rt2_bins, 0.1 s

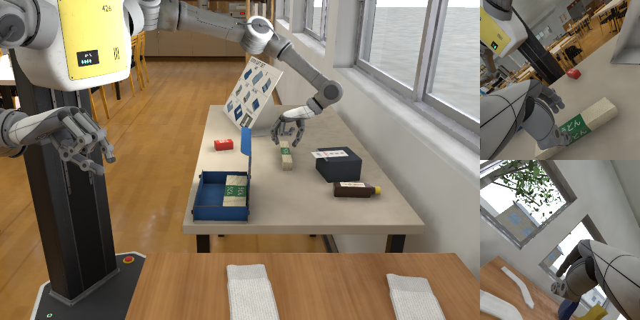R 578 -402 303, 75 14 -64, 58 31 75, 5, tips 16 35 134, 17 65 136, 7 47 81, -11 44 71. L 526 441 68, -15 -9 -98, 85 49 -17, 46, tips 14 -20 134, 26 -82 136, 7 -82 136, -11 -44 71. Base. Camera 1107 -826 573, -48 79 -39, 85 52 0

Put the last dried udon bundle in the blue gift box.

0 128 128 128 128 128 128 244 128 128 128 128 128 128 128 128 128 128 128 128 129 129 122 128 128 128 141 128 128 128 128 128 128 128 128 128 128 128 128 128 128 128
